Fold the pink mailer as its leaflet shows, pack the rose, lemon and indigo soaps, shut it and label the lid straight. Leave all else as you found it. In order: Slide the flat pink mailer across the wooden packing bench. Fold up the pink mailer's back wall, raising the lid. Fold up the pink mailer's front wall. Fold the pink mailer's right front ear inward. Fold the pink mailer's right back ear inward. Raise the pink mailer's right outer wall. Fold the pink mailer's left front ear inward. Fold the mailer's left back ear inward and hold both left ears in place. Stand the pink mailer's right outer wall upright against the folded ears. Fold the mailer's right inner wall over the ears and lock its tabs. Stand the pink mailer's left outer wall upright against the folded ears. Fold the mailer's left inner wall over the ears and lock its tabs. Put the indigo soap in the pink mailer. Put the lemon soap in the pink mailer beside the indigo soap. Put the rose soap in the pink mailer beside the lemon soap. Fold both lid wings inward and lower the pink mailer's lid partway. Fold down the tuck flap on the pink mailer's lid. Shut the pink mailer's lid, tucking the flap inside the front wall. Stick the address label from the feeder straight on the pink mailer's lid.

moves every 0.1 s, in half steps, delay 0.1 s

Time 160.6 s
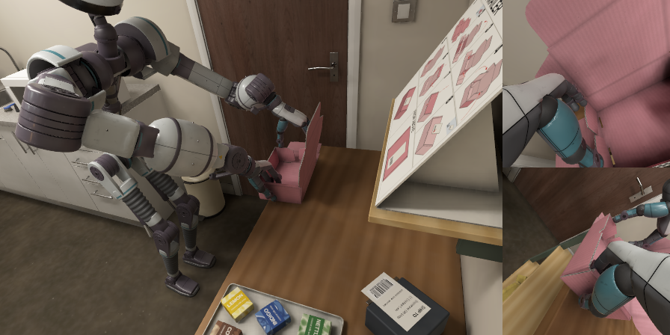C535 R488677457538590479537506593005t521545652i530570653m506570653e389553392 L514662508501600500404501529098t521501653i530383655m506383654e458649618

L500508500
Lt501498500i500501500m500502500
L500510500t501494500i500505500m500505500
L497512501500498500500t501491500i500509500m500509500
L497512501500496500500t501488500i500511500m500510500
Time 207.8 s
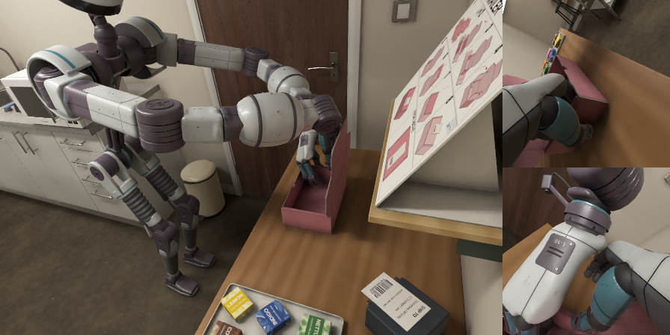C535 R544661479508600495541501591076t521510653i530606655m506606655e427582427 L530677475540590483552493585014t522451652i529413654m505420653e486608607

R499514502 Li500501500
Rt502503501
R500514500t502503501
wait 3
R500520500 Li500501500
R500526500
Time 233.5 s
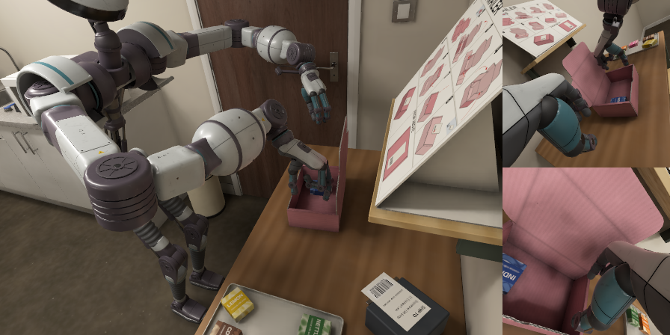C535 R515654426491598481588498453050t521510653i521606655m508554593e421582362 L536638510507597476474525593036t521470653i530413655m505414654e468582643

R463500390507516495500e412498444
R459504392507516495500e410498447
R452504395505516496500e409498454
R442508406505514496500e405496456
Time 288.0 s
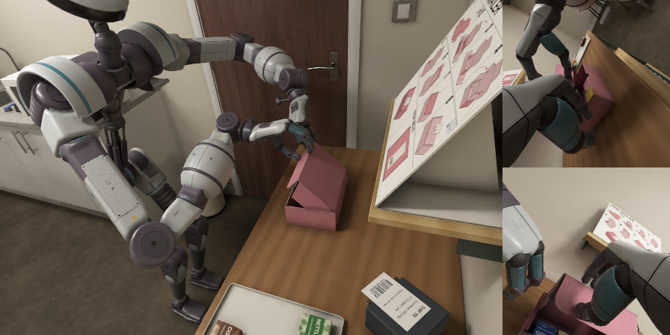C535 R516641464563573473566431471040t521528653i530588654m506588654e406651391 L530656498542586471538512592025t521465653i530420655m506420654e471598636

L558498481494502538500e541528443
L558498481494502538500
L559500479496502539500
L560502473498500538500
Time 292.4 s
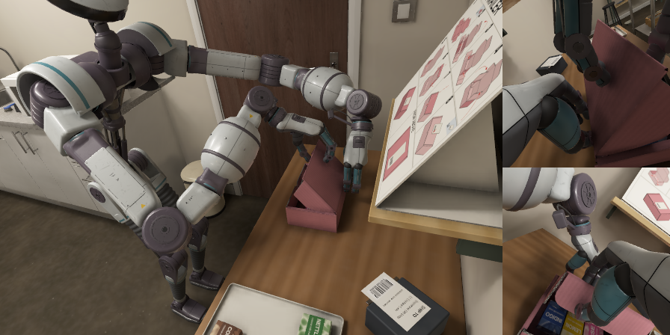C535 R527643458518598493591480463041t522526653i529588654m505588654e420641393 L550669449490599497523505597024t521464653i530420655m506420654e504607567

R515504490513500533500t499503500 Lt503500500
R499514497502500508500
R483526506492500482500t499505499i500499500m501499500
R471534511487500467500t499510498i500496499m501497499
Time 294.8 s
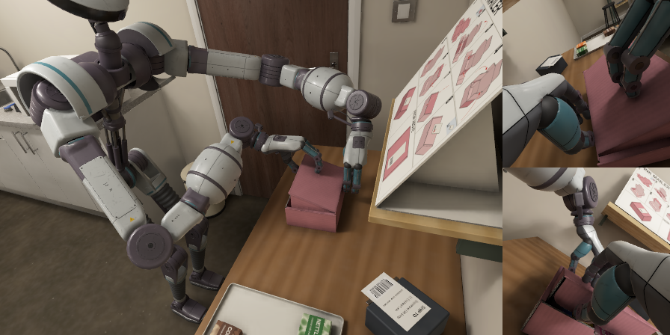C535 R519657461544588483582452467047t522524654i530590655m505592655e404652390 L550669449490599497523505597024t521464653i530419655m506420654e504607567

R470508512503500506500
R476518509504500509500t500498500i500503500m500502500
R478528510505500512500t500493500i500508501m500505500
R481536509505500515500t500486500i500512500m500508499
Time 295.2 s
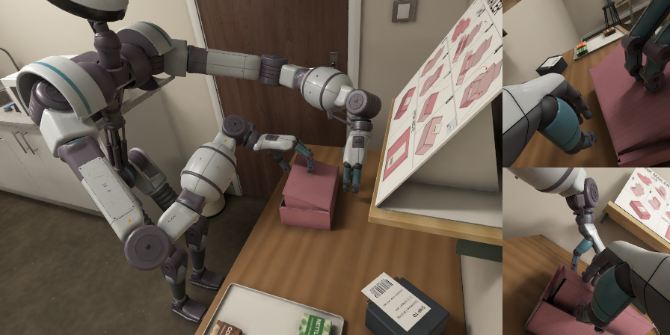C535 R512657464542590485583456467048t521526653i530592654m505595655e402653390 L550669449490599497523505597024t521464653i530419655m506420654e503607567

R482542508506500517500t500477500i500514500m500509499
R484548507505500515500t500471501i500511500m501506499
R490550506503500511500t500464502i500504500
R493550505t500458501i500497500m501499500e488510500
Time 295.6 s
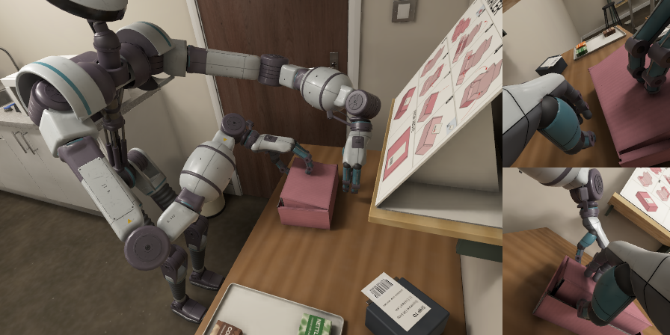C535 R509659465534593488586464465053t522535650i530608655m506608653e401654391 L550669449490599497523505597024t521464653i530419655m506420654e503607567

Rt500452501i500495500
Rt501448500m500497502
R501550503t501447498i500498500m500498502
Rt502448496i500499500m500499502
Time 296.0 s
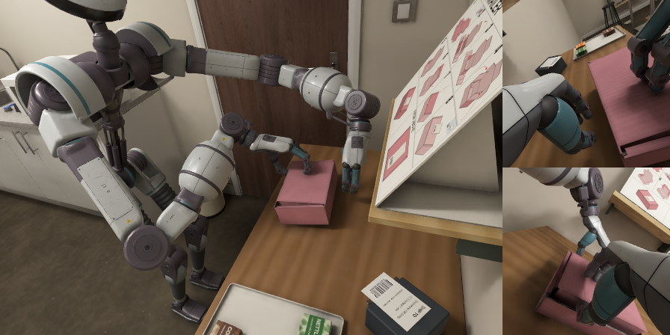C535 R507659465533594489587465465057t521528651i530605654m506606653e402654391 L549669449490599497523505597024t521464653i530419655m506420654e503607567

R504554500t502476500i500499500
Rt501490501i500500501m500500501
Rt501495500
Rt501493501i500497500m500497500
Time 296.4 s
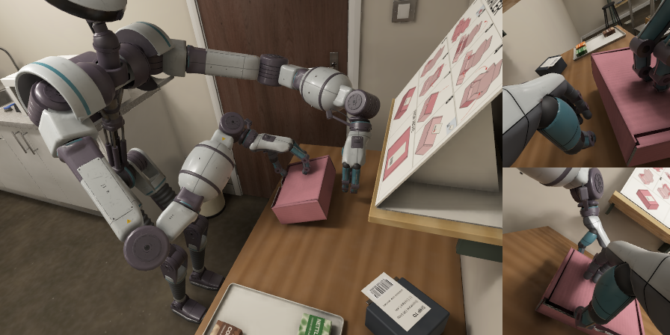C535 R507659466533594489587465465058t521525653i529601654m506605654e402654391 L549669449490599497523505597024t521464653i530419655m506420654e503607567

Rt501487502i500495500
R508540498497498501500t501485502
R512524495497494501500
R517510494499492502500
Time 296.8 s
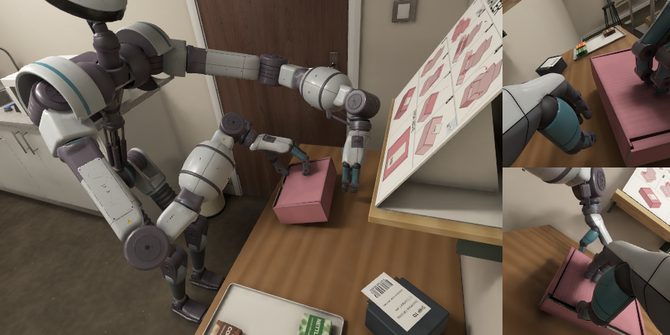C535 R507660466532594490588466466051t521531651i529602655m506603654e402654391 L549668450490599497523505597024t521464653i530419655m506420654e503607567

R523504493500494504500
R526502492500496507500t500494501i501493500m500493500
R526504492502498513500t500493501i501501500m500496501
R526506492504500516500t500489501i500506500m500501501e526482504
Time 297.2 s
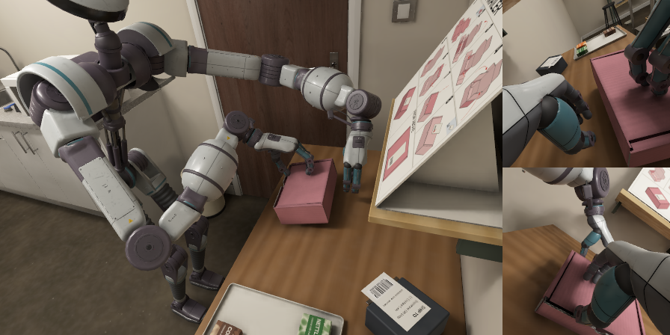C535 R510659465528596491590470469055t522523653i530596655m506601654e404652390 L550668449490599497523505597024t521464653i530419655m506420654e504607567

R526506492506500517500t500485500i500510500m500507500
R521508492506500517500t500484500
R512508495t500486500
hold
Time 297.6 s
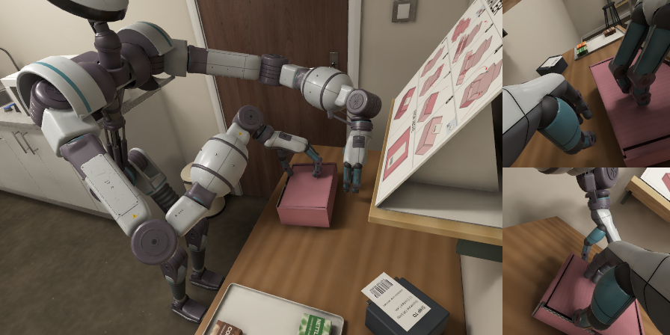C535 R515660463516599495593483468069t522514653i530604655m506604655e409649392 L550668449490599497523505597024t521464653i530419655m506420654e504606567

hold
R500500500500500500500 L500500500
R500500500 L500500500
Rt499497499
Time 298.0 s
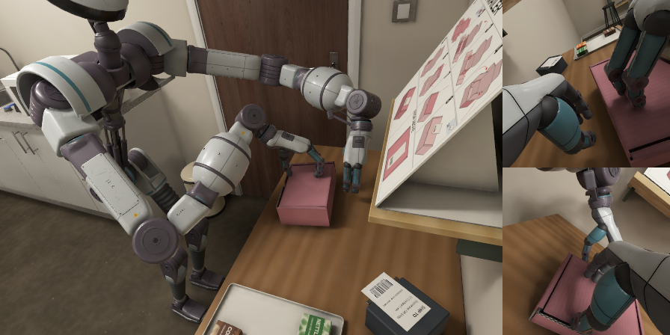C535 R515659463514599496593485468076t522508653i530604655m506605654e410648392 L550668449490599497523505597024t521464653i530419655m506420654e504606567

Rt499500499
Rt499501500
R500504500t499502500
R505508499503500506500t499503500
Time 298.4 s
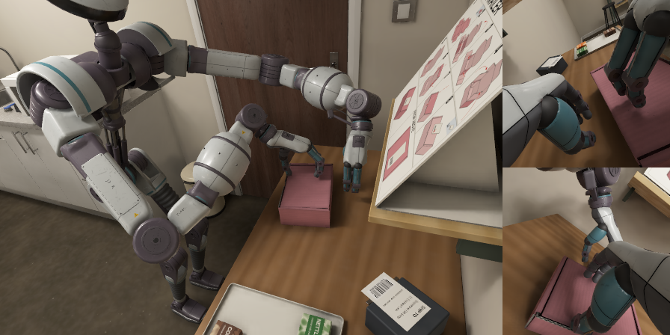C535 R515659463514599496593485468078t521506653i530604655m506605654e410648392 L550668449490599497523505597024t521464653i530419655m506420654e504606567

R513512498505500512500t500504500
R517512494505500515500t500505500
R517510494505498512500t501506501
R515508495503498511500t501507501
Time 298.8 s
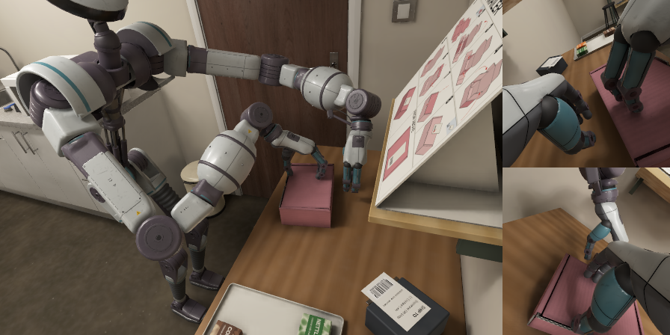C535 R517661463506600499594494468078t521507653i530604655m506605654e412648393 L550668449490599497523505597024t521464653i530419655m506420654e504606567

R509504496502500508500t501508501
R504494498501500503500
R497478501499500495500t500502500
R485450505494500483500t500499500e499490486
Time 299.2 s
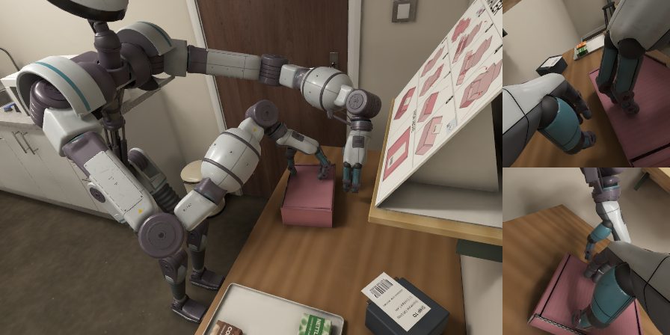C535 R518660462503600500595497468070t522514654i530604655m506605654e415647394 L550668449490599497523505597024t521464653i530419655m506420654e504606567

R477438507493500477500e497488482
R481458505493500484500t500498499
hold
R500502500500500500500
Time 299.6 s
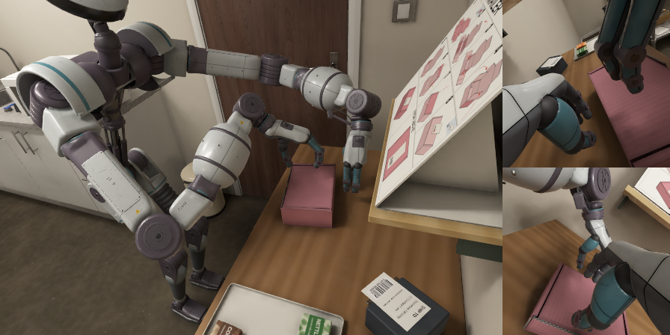C535 R515650463515599496594485468072t522512653i530604655m506605654e414645391 L550668449490599497523505597024t521464653i530419655m506420654e504606567

R503504499
hold
R501500487498504499500t500503500i500498500m500498500 L497492510499496497500t500503500i500498500m500497500
R506498450493512491500t500507500i500495500m500494500 L490464541501488491500t500506500i500494500m500494500
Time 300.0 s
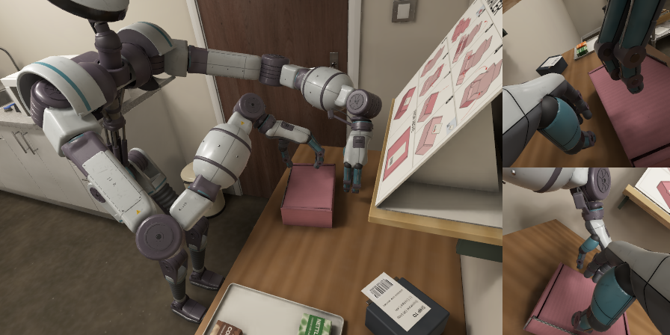C535 R516651463515599496594485468072t522512653i530604655m506605654e414645391 L550668449490599497522505597025t521464653i530419655m506420654e504606567

R513496415489518484500t500510500i500491500m500491500 L482440570503480488500t500509500i500491500m500491500
R513496399483522481500t500511500i500490500m500489500e462488454 L475426583510478487500t500508500i500492500m500492500
R512498396483522481500t500510500i500489500m500489500e464488455 L468430579519482491500
R513498394483522481500t500509500i500489500m500489500e465490461 L468432570531486495500
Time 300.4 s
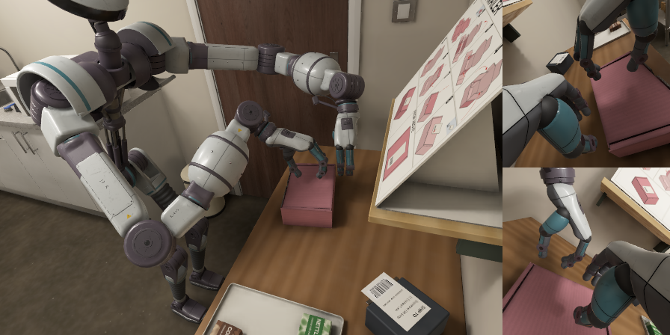C535 R518649446524596485587472458051t522523653i530594655m506594654e409644386 L546656463498600501510499600043t521473653i530410655m506410654e502600584

R516502394486522480500t500508500i500489500m500489500e465494465 L468442567538488499500
R518498395484522479500t499508500i500494500m500495500e468492467 L470440563539490497500
R516498394483522481500t499502500i500496500m500496500e471492471 L473448558536492498500
R514498397483524481500t500502500e472494477 L483468537
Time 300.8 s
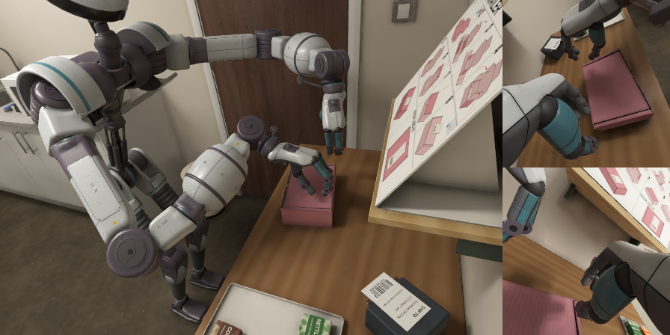C535 R522649423533590471574456450030t521532653i530583655m506583654e402642378 L540644478501597525501475597045t521475653i530409655m506409655e502587593

R517498396484524479500t500499500i500497500m500499500e475492479 L495486513508498502500
R519500397484522479500t501507498i500494498m500497499e479494481
R518500395483522481500t500501500i500500499m500499500e481496484
R517498396483522481500t500502500i500499500e487496487
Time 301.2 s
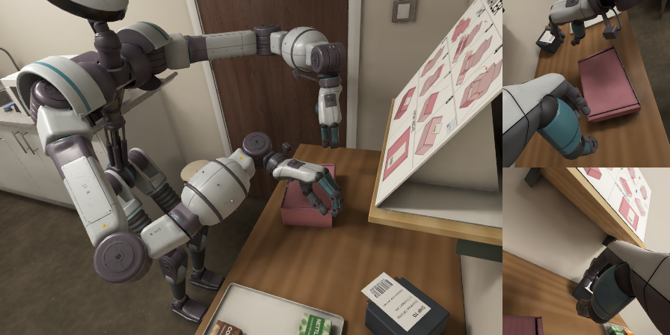C535 R526648401539581456559441444023t522535652i530578654m506580654e397640373 L538641481500595531500469595045t521475653i530409655m506409655e502583593

R517498396483522481500t500506499i500497499m500498499e490494489
R519506397485522482500t500498501i500502501m500501501e494496494
R525516401489518484500t500498501m500501501e498498499
R533542413493512489500i500504501m500502501e502502504
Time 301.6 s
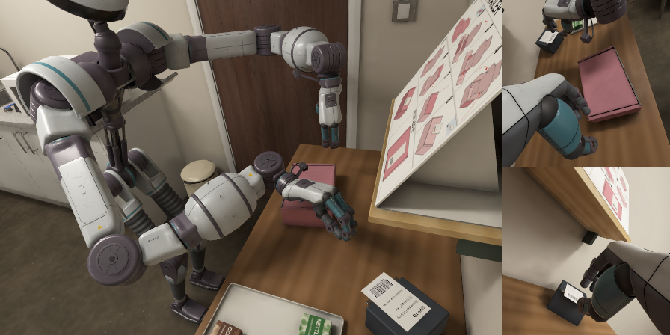C535 R530648379541570442541429443023t522537653i530579654m506580654e395639371 L538641481500595531500469595045t521475653i530409655m506409655e503583593

R533554431496506495500
R521538464
hold
hold
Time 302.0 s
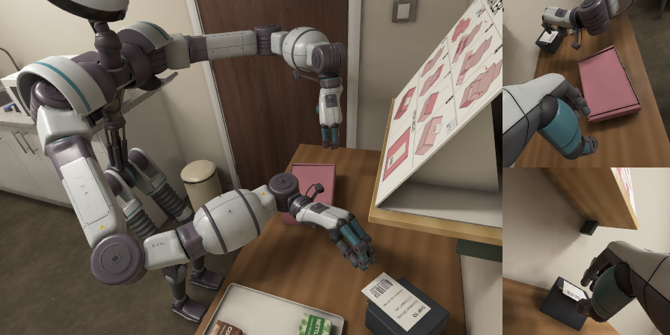C535 R535656367540568438537426443026t521535653i530581655m506581655e395640372 L538641481499595531500469595045t521475653i530409655m506409655e503583593

R499500502
hold
hold
R500502500 L502502497
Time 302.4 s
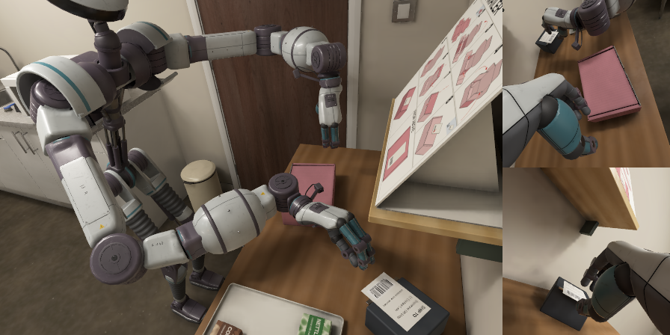C535 R535656367541567438537426443026t521535653i530581655m506581655e395640372 L538641481499595531500469595045t521475653i530409655m506409655e502583593

hold
hold
hold
R505512491
R512524484
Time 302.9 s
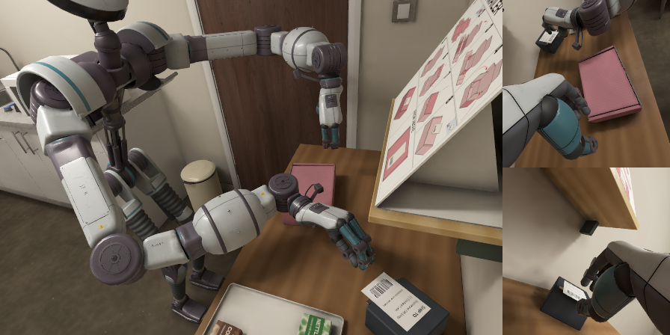C535 R535656367541568438537426443026t521535653i530581655m506581655e395640372 L538641481499595531500469595045t521475653i530409655m506409655e503583593

R515530479
R515526479
R516520477
R518516473e512492500
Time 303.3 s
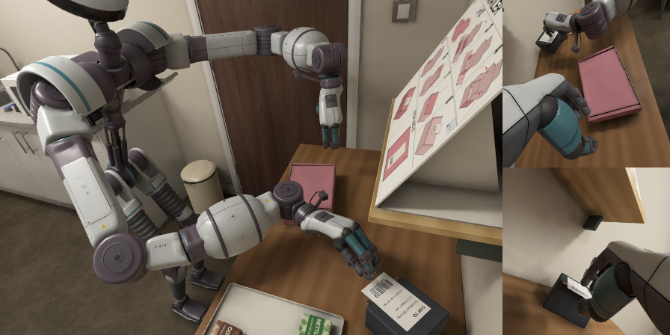C535 R538661363541568438537426443026t521535653i530581655m506581655e396641373 L538641481499595531500469595045t521475653i530409655m506409655e503583593

R519510472
R519506472
R511504481
R504500493
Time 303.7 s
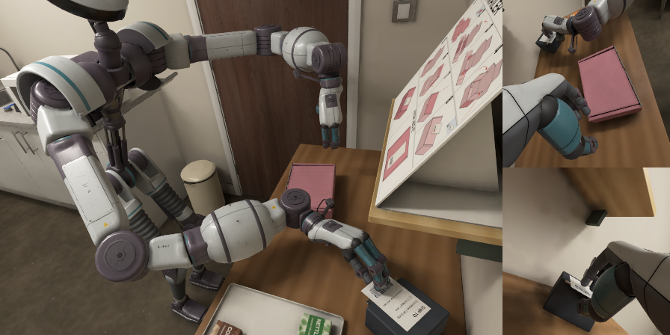C535 R542664358541568438537426443026t521535653i530581655m506581655e398640373 L538641481499595531500469595045t521475653i530409655m506409655e503583593

hold
hold
hold
hold
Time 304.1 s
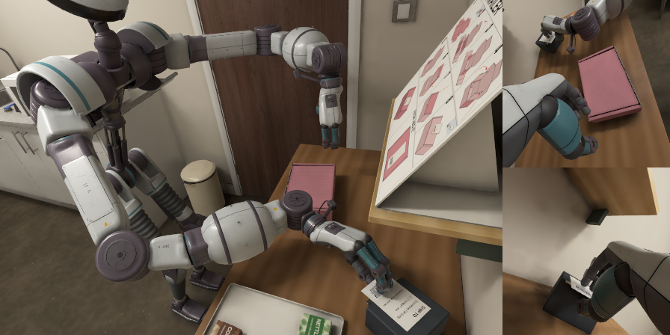C535 R542664357541568439537426443026t521535653i530581655m506581655e398639373 L538641481499595531500469595045t521475653i530409655m506409655e503583593

R499500502
R499498502
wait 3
Rt500503500i500498500m500497500
Rt500506500i500495500m500494500
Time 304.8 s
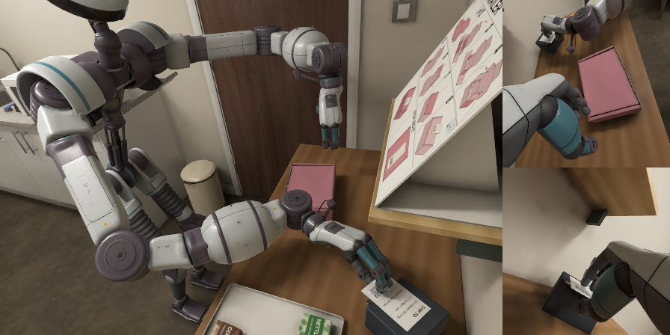C535 R542663357541568438537426443026t521535653i530581655m506581655e398639373 L538641481499595531500469595045t521475653i530409655m506409655e503583593

hold
Rt500505500i500495500m500494500
Rt500505500i500495500m500494500
Ri500495500m500494500
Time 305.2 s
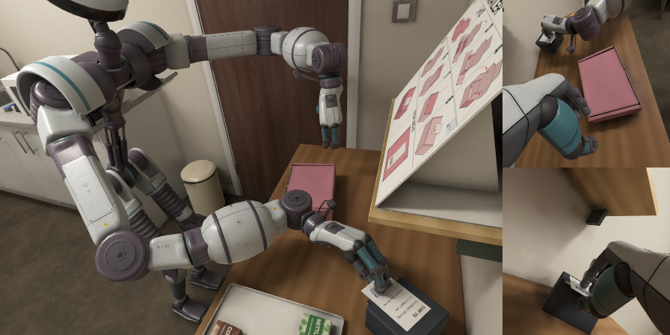C535 R542663357541568438537426443014t522541653i530575655m506574655e398639373 L538641481499595531500469595045t521475653i530409655m506409655e503583593

Rt500505500i500495500m500494500
Rt500505500i500495500m500499499
Rt500506500i500494500
Rt500503499i500499499m500496498
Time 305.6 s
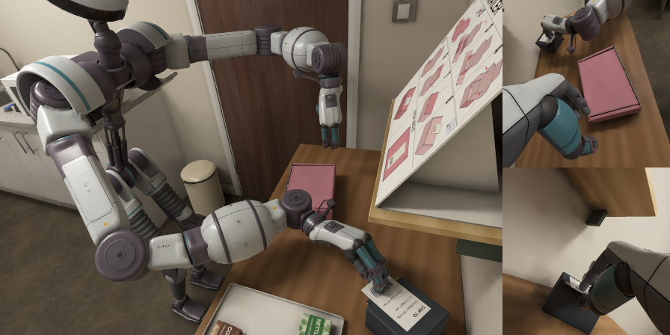C535 R542663357541567438537426444007t521544654i530570655m506572656e398639373 L538641481499595531500469595045t521475653i530409655m506409655e503583593

Rt501508497i500496498m500494498
Rm500495499
Rm500495499
hold
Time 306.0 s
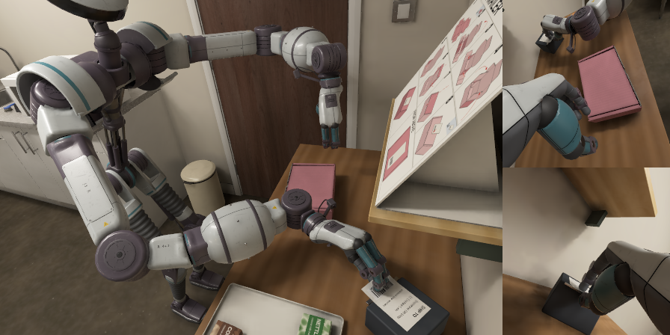C535 R542662357541567438537426444003t521547653i530569655m506571655e398639373 L538641481499595531500469595045t521475653i530409655m506409655e503583593

Ri499496499
Ri499495498m500495498
Rt501506498
Rt501507498i500494498m501494498
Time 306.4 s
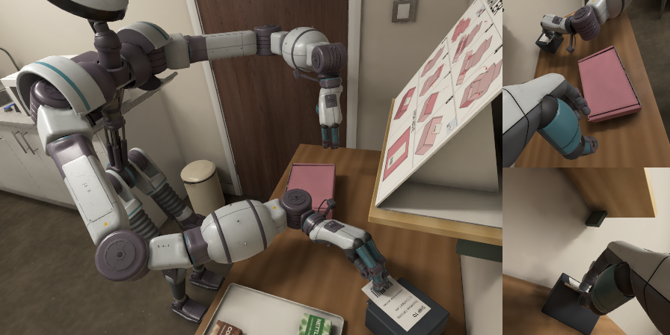C535 R542662357541567438537426444002t521547653i529569654m505570655e398639373 L538641481499595531500469595045t521475653i530409655m506409655e503583593

R501506498t501508498
R499496497t501509498i500493498
R499484497t500509497m500493497
R498474499t500509497i500491497
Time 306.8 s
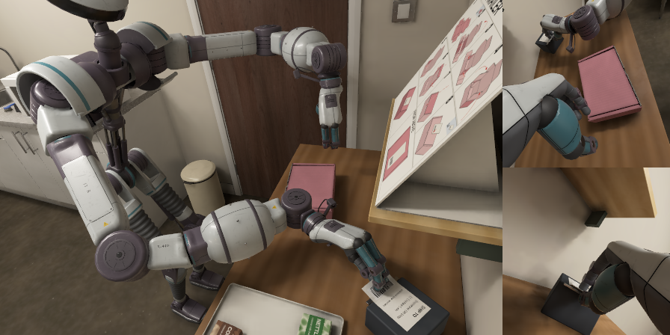C535 R542662357541567438537426444000t522549652i530568654m506569655e398639373 L538641481499595531500469595045t521475653i530409655m506409655e503583593

R497468501501502498500t500510497i500491497m500493497
R496466502t500510496e502488492
R496460502t501511496i499492497e503484488
R493434508t501512496i499491496e503478483
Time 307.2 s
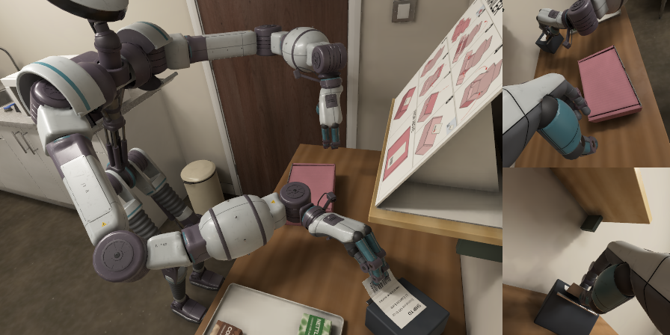C535 R541655357541567438536426443000t522550652i530567654m506566654e398638372 L538641481499595531500469595045t521475653i530409655m506409655e503583593

R489412519500498500500t501513496i499490496m500495498e499476481
R480412546498492499500t501514495i500489496e491480481
R471434573498486496500e480492483
R465468595496478495500t501516494i500488495m501493497e470506487
